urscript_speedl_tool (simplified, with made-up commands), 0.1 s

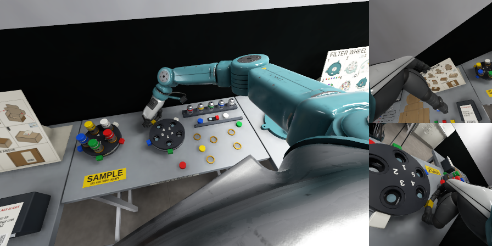R -144 529 388, -14 99 9, -67 -3 -74, 7, tips 18 31 107, 18 61 108, 7 45 63. L -510 60 90, 0 100 0, 52 0 -85, 96, tips 15 12 123, 21 -106 124, 4 -106 125. Base. Head -31 54. Camera 588, 0 81 59, 100 0 0

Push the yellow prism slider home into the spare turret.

right: speedl(in_tool([0.024, 0.003, -0.003, 0.00, 0.00, 0.00]), a=5)
right: rq_move(255)
right: set_thumb([0.000, 0.000, 0.000])
right: set_index([0.000, 0.000, 0.000])
right: set_middle([0.000, 0.000, 0.000])
left: speedl(in_tool([0.000, 0.000, 0.000, 0.00, 0.00, 0.00]), a=5)
left: rq_move(0)
left: set_thumb([0.000, 0.000, 0.000])
left: set_index([0.000, 0.000, 0.000])
left: set_middle([0.000, 0.000, 0.000])
set_base([0.000, 0.000, 0.00])
set_head([0.00, 0.00])
